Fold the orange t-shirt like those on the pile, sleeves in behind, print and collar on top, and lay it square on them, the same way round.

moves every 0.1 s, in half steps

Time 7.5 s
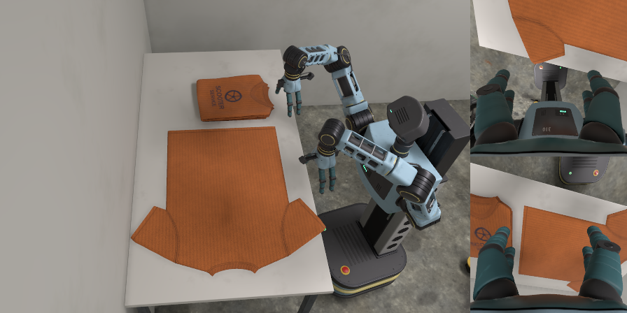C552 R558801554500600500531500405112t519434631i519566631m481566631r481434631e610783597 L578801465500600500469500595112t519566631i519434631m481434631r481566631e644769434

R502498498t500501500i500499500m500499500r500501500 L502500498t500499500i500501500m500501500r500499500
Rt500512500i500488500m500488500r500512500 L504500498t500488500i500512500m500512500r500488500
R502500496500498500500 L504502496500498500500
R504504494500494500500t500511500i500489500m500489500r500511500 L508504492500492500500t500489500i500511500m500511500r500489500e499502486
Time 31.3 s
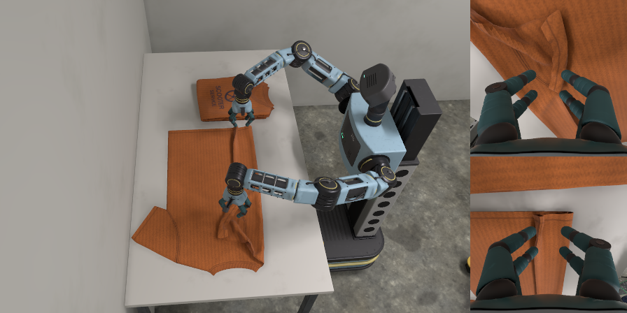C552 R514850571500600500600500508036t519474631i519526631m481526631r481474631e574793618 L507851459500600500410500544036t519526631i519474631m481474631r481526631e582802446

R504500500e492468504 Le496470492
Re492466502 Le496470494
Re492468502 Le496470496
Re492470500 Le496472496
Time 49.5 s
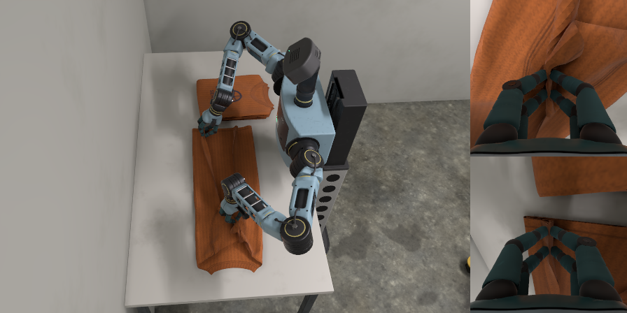C552 R473865568463593497592537508000t519493632i519509631m481509632r481494632e513786638 L505863458500600500419500442000t518508631i519492632m481493632r481509632e553790401

R504500502500500494500t500501496i500492494m500491493r500507493 L504500498498500498500t500498497i500509493m500509493r500491493
R506500500500500492500t500483499i500514500m500514499r500483499 L508498496498500496500t501516500i500485499m500484499r500515499
R508500500501500488500t500479499i500520500m500519499r500477499 L510498495496500494500t501520500i500479499m500479499r500520499
R510500501501500484500t500478500i500523501m500522500r500475500 L512498495496500494500t500522501i500476500m500476500r500523500
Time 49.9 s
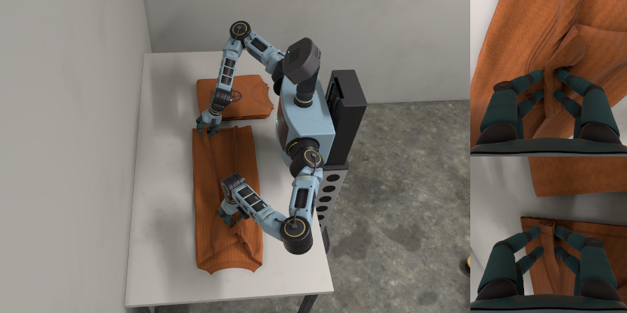C552 R474865568468595497594532508028t519477631i519521631m481521631r481480631e513785638 L506863457503600499419501442028t519523631i519480631m481480631r481521631e553790401

R512500501501500480500t500490500i500513500m500513500r500486500 L516498493496500492500t500510500i500487500m500486500r500513500
R514502501501500480500t500498500i500504500m500504500r500495500 L518498493496500492500t500502500i500496500m500495500r500504500
R516502501501500478500r500501500 L518498493495500490500t500499500i500501500m500502500r500499500
R518502501503500480500 L516498493495500490500t500495499i500508499m500509498r500492499
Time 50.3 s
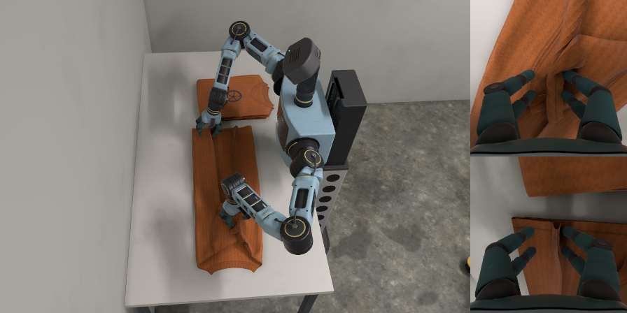C552 R476865568478598498597522508041t519471631i519529631m481529631r481471631e512785637 L508863456507600497419504442042t519529631i519471631m481471631r481529631e553790401

R520500503501500480500 L516500493495500490500t500491498i500514497m500516496r500486497
R522500501501500482500 L516500493495500490500t500490498i500516496m500517496r500484496
R524500501501500484500 L519498491495500490500i500510498m500510498r500490498
R526500501501500486500 L518498493495500490500t500497500i500503500m500503500r500497500
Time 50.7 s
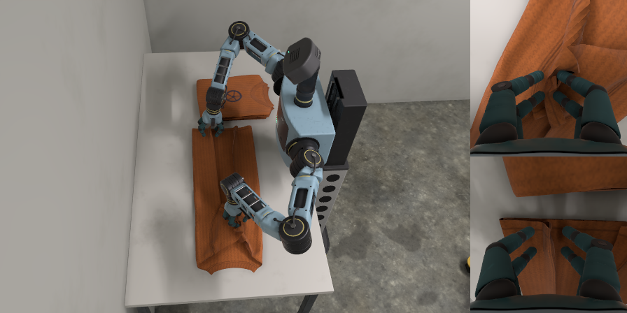C552 R480866568490599499599510508040t519472631i519528631m481528631r481472631e511785636 L511863454514599493419507442017t519519629i519486628m481487628r481514628e552790401

R526500503501500486500 L518498493494500492500t500499501i500499502m500499502r500501502
R526500503501500486500 L516500493494500492500t500501501i500498502m500497502r500503502
R522502503501500488500 L514498495496500492500t500501501i500498502
R518502501501500490500 L510498495496500494500m500498501
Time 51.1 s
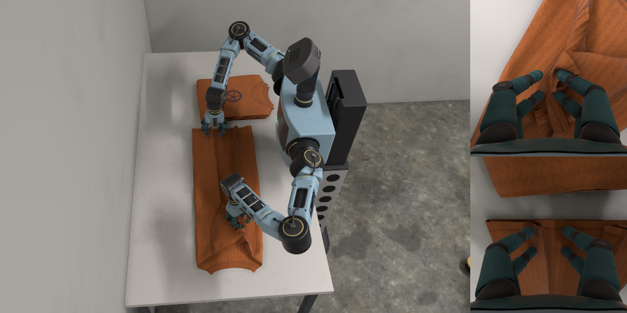C552 R484866569497600499600503508040t519472631i519528631m481528631r481472631e512785636 L514863453519598491420510441020t519520630i519484630m481485629r481517629e551790401

R514500501 L508498496498500496500i500498501r500502501
R510498501500500496500 Lm500498501
R506494500 L504496500
R502490502500498498500 L502490504502504502500t500500501i500499500
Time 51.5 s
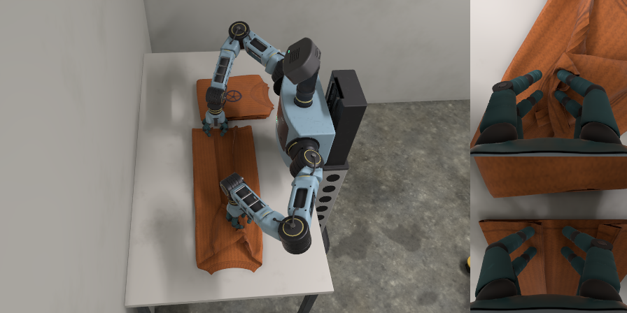C552 R485865569499600500600501508040t519472631i519528631m481528631r481472631e512785636 L514862453520598490420510441021t519520630i519483631m481483630r481518630e551790401

R498480502500494500500 L500478508504508506500
R494470502500492500500e502484498 L497468512506512508500
R492464502500490500500 L495462514507512510500
R492462502500490500500 L495460514509514513500
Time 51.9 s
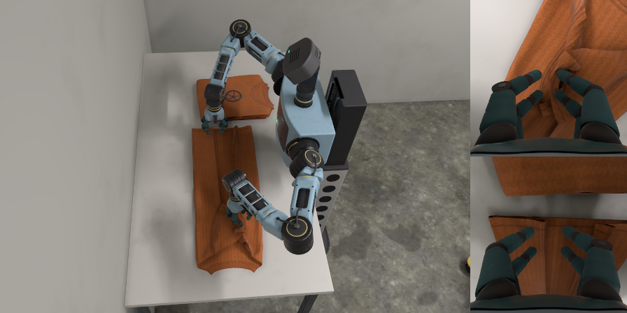C552 R484861569500600500599500513040t519472631i519528631m481528631r481472631e512783636 L514857455514599493416508447022t519520631i519482631m481483630r481518630e553790401

R492462502500490500500 L493460514509514513500t500504500i500494501m500493501r500506501
R492462502500492500500 L495462514507514512500t500508500i500490501m500489501r500510501
R494470502502494500500 L495470512506510508500
R496478502500494500500 L497478510506508506500i500494500
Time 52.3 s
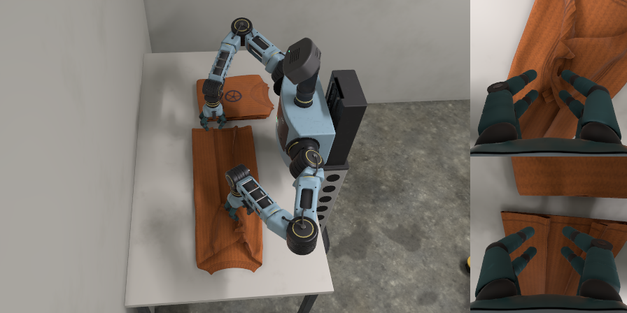C552 R483855569500600500599500517040t519472631i519528631m481528631r481472631e513781637 L512852457508600496412505453035t519526631i519475631m481475631r481525631e556790400

hold
R500494502500498500500
hold
L502498500
hold
R502500500
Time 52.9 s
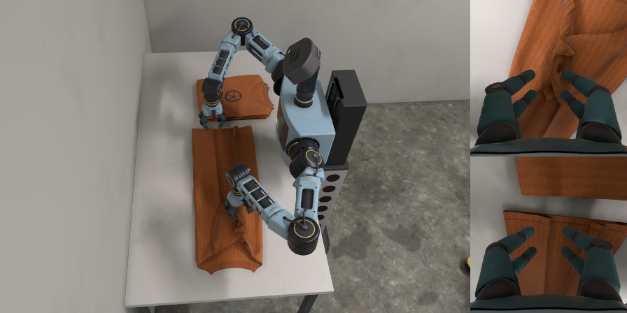C552 R482854569500600500598500519040t519472631i519528631m481528631r481472631e513781637 L512850457506600497411505455040t519528631i519472631m481472631r481528631e557790400

L500500500500502500500t500511500i500488500m500488500r500512500
L500500498500504500500t500517500i500482500m500482500r500518500
R500500500500498500500 L496500494500510500500t500516500
L493498488500516500500
